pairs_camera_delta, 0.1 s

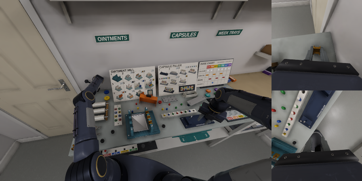R 413 185 573, 0 72 69, 76 45 -47, 30. L -445 33 950, -55 58 60, 5 -69 72, 23. Base. Camera 705, 0 -72 -69

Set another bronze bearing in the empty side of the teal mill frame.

R: position x=+0 y=+0 z=+0 | L: position x=+1 y=+0 z=-1 rotation rx=+0.1 ry=+0.0 rz=+0.0 grip=-22 | base forward=+0 left=+0 turn_left=+0.0
